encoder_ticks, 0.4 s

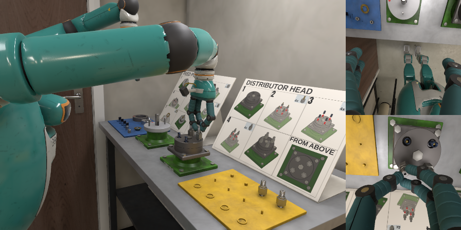R joints 103 38 -80 65 101 -89 -49, 568 -93 133, 0 1 -100, -12 99 1, 0, tips 0 -8 145, 12 11 147, -12 1 144. L joints 109 64 -67 99 -68 104 -27, 431 172 275, 0 0 -100, 0 -100 0, 126, tips 0 75 145, 12 -74 147, -12 -74 147. Torso joints 478. Base. Camera 109 -726 355, 48 85 -23, 87 -49 2
3224,2482,1137,2782,3197,1034,1492,0,0,-8,145,12,11,147,-12,1,144,3288,2776,1288,3176,1271,3230,1743,126,0,75,145,12,-74,147,-12,-74,147,478,0,0,2048

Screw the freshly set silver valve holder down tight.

3243,2498,1106,2801,3220,1054,2122,0,0,3,139,12,-1,142,-12,-2,142,3293,2777,1291,3176,1272,3233,1744,126,0,75,145,12,-74,147,-12,-74,147,477,0,0,2048
